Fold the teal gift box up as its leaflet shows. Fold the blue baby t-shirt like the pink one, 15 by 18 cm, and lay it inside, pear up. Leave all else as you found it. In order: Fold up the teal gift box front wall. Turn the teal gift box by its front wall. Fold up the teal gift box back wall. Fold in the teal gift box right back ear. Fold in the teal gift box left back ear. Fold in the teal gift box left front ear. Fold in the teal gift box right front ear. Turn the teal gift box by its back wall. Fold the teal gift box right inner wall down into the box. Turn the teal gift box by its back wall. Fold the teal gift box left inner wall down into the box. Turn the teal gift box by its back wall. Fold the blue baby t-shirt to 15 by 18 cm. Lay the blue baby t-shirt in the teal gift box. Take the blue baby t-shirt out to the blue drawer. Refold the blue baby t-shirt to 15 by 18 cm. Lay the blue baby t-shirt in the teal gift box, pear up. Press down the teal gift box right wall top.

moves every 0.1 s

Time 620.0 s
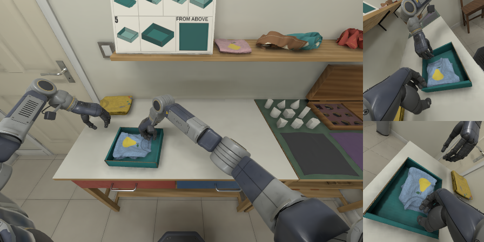C546 R462641357515599497403515521014t515532624i521561625m504562625r488563622l473565609e537595304 L405622359500600500406500467031t515476624i521430626m504430625r487430622l473428609e386577278 E500546

R509477490501503504500t500497500i500503500m500502500r500502500l500502500e516511497
R512479488501504506500t500498500i500502500
R513480488501503506500t500497500i500502500m500503500r500502500l499502500
R513481488501503505500
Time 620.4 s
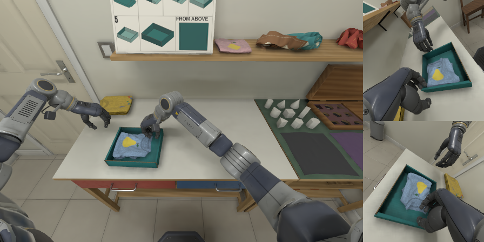C546 R466632352506600499404506526020t515529624i521564625m504564625r488565622l473567609e545601302 L405622359500600500406500467031t515476624i521430626m504430625r487430622l473428609e386577278 E500546

R512483489501502504500t500499500i500501500l500501500
R507490493501501502500 L501499499
R502496497
hold
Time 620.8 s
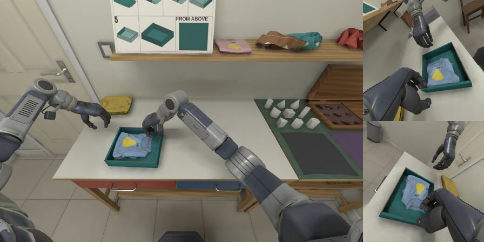C546 R469628350503600500404503528021t515529624i521565625m504565625r488565622l473568609e549603301 L405622359500600500406500467031t515476624i521430626m504430625r487430622l473428609e386577278 E500546

hold
L509503500500503501500t500497500i500502500m500501500r500501500l500501500
L517508501500507503500t501493499i500505499m500502499r500503500l500503500
L521510502500510504500t500499500i500502500m500501500
